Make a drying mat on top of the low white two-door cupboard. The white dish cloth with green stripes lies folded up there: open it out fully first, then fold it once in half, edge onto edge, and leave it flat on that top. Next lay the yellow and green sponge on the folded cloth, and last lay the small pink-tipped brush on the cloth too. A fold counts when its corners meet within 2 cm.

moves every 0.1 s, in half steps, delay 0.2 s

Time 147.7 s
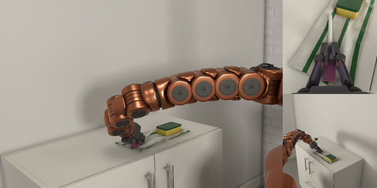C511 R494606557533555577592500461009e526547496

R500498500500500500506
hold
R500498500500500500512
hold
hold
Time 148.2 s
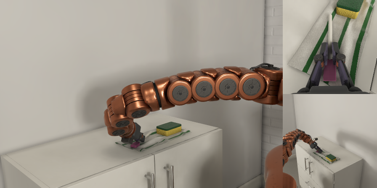C511 R494605557532555577592500461010e526547496

hold
R500496500500500500514
R500494500
R502476501500500500517
R503448499
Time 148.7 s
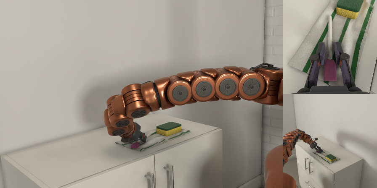C511 R494605557532555577592500461028e526547496

R507428495499498502510
R516424490497494501500
R525436486496486498512
R529452483494480499500
R532468483492476498500
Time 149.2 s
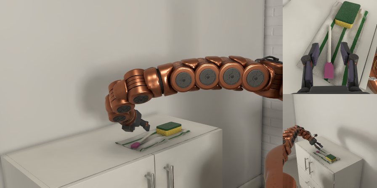C511 R496590556529556578594500465051e532529493

R532474483492474498500
R523482487494482499500
hold
R501500498
Re495492504
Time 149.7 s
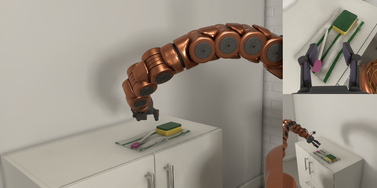C511 R503583552515560579599498483057e542514488

R504498497499498502507
R520490488496486500500
R537476481494474499500
R544472476491470500500e571428489
R529482483493480501500e551448506
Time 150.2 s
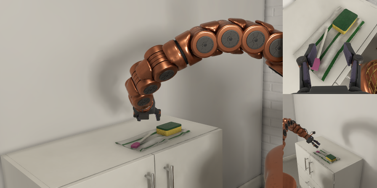C511 R507581550507562578600498493064e549506486

R512494490e518478514
Re501496516
hold
R506494497498496499508e514488512
R526482484494480499500e549460510
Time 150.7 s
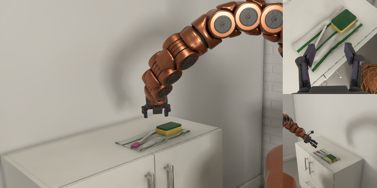C511 R511579547500564577600498502064e555499487

R546472472491468500514e583438505
R557466469489462499500e600432502
R558468467488460498500
R553472471488464498500
R541478478489474499500
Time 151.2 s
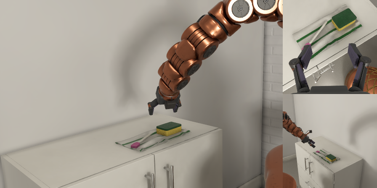C511 R520573541482569570596498526078e576486488

R523486487494484499500
R511494492
R504498500498498499503
hold
hold
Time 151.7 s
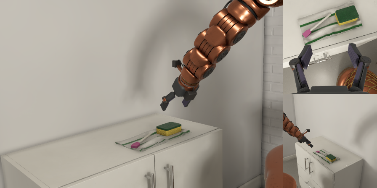C511 R527569536470573562590500543078e587480489

R500498500
hold
hold
hold
hold
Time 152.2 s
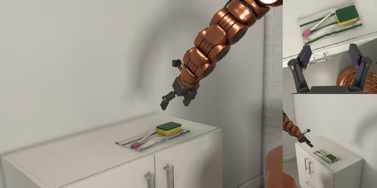C511 R527569537470573562590500543081e587480489

hold
hold
hold
hold
hold
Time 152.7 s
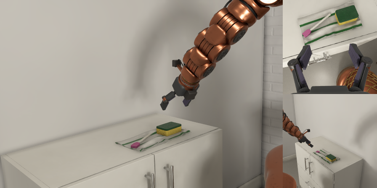C511 R527569537470573562590500543081e587480489

hold
hold
hold
hold
hold
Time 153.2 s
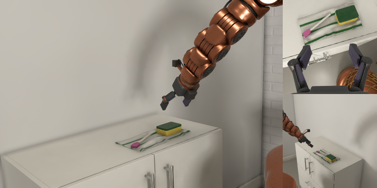C511 R527569537470573562590500543081e587480489

done
